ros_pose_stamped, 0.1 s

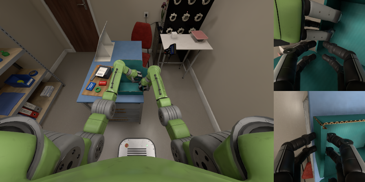R 580 -49 876, 10 27 -96, -3 96 27, 4, tips 19 -13 143, 18 7 142, -18 6 144, -18 -13 144. L 634 -23 939, 21 -58 -78, -16 77 -62, 14, tips 18 15 147, 18 -15 146, -18 -15 146, -18 15 147. Base. Head 0 57. Camera 102 0 1571, 54 0 -84, 0 -100 0
right_pose: {position: {x: 0.5799, y: -0.0495, z: 0.8756}, orientation: {x: -0.007, y: 0.989, z: 0.137, w: 0.051}}
right_gripper: {position: 0.0037}
right_thumb: {thumb_x: 0.0186, thumb_y: -0.0130, thumb_z: 0.1433}
right_index: {index_x: 0.0184, index_y: 0.0067, index_z: 0.1424}
right_middle: {middle_x: -0.0184, middle_y: 0.0064, middle_z: 0.1438}
right_ring: {ring_x: -0.0184, ring_y: -0.0133, ring_z: 0.1438}
left_pose: {position: {x: 0.6337, y: -0.0234, z: 0.9390}, orientation: {x: -0.110, y: 0.938, z: -0.320, w: 0.073}}
left_gripper: {position: 0.0140}
left_thumb: {thumb_x: 0.0184, thumb_y: 0.0152, thumb_z: 0.1465}
left_index: {index_x: 0.0184, index_y: -0.0148, index_z: 0.1464}
left_middle: {middle_x: -0.0184, middle_y: -0.0150, middle_z: 0.1464}
left_ring: {ring_x: -0.0184, ring_y: 0.0146, ring_z: 0.1465}
base: {forward: 0.0000, left: 0.0000, turn_left: 0.000}
head: {pan: 0.002, tilt: 0.998}

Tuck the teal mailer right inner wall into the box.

right_pose: {position: {x: 0.5787, y: -0.0494, z: 0.8688}, orientation: {x: -0.007, y: 0.989, z: 0.139, w: 0.053}}
right_gripper: {position: 0.0000}
right_thumb: {thumb_x: 0.0185, thumb_y: 0.0008, thumb_z: 0.1376}
right_index: {index_x: 0.0184, index_y: -0.0191, index_z: 0.1274}
right_middle: {middle_x: -0.0184, middle_y: -0.0205, middle_z: 0.1259}
right_ring: {ring_x: -0.0184, ring_y: 0.0100, ring_z: 0.1318}
left_pose: {position: {x: 0.6356, y: -0.0251, z: 0.9291}, orientation: {x: -0.111, y: 0.942, z: -0.309, w: 0.070}}
left_gripper: {position: 0.0142}
left_index: {index_x: 0.0184, index_y: -0.0146, index_z: 0.1464}
left_middle: {middle_x: -0.0184, middle_y: -0.0148, middle_z: 0.1462}
base: {forward: 0.0000, left: -0.0001, turn_left: 0.000}
